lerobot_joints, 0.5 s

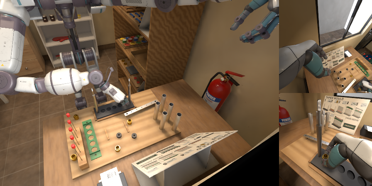R joints 56 25 -84 109 20 -57 85, 514 195 60, -12 42 -90, 97 26 -1, 10, tips 22 37 153, 23 78 155, 9 56 78. L joints 101 37 -19 27 59 -106 -11, 809 542 596, -26 -47 -85, -96 21 18, 42, tips 22 -27 153, 30 -89 155, 6 -89 154. Torso joints 560. Base. Camera 1145 -17 807, -63 32 -71, 41 91 4
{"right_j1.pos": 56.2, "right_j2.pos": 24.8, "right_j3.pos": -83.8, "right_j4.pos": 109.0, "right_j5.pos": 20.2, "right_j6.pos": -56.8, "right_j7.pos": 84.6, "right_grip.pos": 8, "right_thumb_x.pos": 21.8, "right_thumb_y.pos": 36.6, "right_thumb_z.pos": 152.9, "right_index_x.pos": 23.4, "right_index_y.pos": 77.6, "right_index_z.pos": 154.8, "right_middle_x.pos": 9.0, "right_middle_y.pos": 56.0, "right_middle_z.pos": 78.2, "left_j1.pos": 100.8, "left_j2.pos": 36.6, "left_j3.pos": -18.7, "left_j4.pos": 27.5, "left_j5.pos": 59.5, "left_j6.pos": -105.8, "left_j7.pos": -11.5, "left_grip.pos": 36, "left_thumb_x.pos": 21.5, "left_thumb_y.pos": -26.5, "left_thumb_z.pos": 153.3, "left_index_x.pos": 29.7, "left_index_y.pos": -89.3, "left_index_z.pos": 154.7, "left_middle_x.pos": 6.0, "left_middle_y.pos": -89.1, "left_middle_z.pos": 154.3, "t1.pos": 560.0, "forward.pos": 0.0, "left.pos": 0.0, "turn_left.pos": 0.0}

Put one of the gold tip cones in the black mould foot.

{"right_j1.pos": 55.8, "right_j2.pos": 24.7, "right_j3.pos": -83.8, "right_j4.pos": 108.5, "right_j5.pos": 19.8, "right_j6.pos": -56.4, "right_j7.pos": 84.5, "right_grip.pos": 0, "right_thumb_x.pos": 23.8, "right_thumb_y.pos": 48.5, "right_thumb_z.pos": 150.0, "right_index_x.pos": 24.9, "right_index_y.pos": 65.6, "right_index_z.pos": 151.2, "right_middle_x.pos": 9.0, "right_middle_y.pos": 55.6, "right_middle_z.pos": 78.5, "left_j1.pos": 100.9, "left_j2.pos": 36.6, "left_j3.pos": -18.7, "left_j4.pos": 27.2, "left_j5.pos": 59.4, "left_j6.pos": -105.7, "left_j7.pos": -11.6, "left_grip.pos": 36, "left_thumb_x.pos": 21.7, "left_thumb_y.pos": -26.3, "left_thumb_z.pos": 153.3, "left_index_x.pos": 29.7, "left_index_y.pos": -88.8, "left_index_z.pos": 154.9, "left_middle_x.pos": 6.0, "left_middle_y.pos": -89.8, "left_middle_z.pos": 155.0, "t1.pos": 559.9, "forward.pos": 0.0, "left.pos": 0.0, "turn_left.pos": 0.0}
